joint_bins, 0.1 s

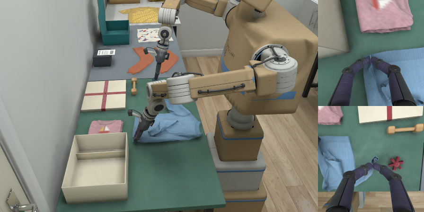R joints 105 36 -111 117 -68 -7 -97, 394 -228 966, 21 6 -98, -5 -100 -8, 0, tips 0 -5 147, 0 11 147. L joints 81 0 -120 71 -45 -21 -116, 492 63 822, 41 -10 -90, -12 -99 6, 0, tips 0 7 147, 0 -9 147. Torso joints 555. Base. Camera 392 987 1694, -1 -80 -60, -100 2 -1

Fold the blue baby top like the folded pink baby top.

128 128 128 128 128 128 128 0 128 128 128 128 128 128 128 126 129 127 127 128 129 0 128 131 130 128 124 130 128 128 128 128
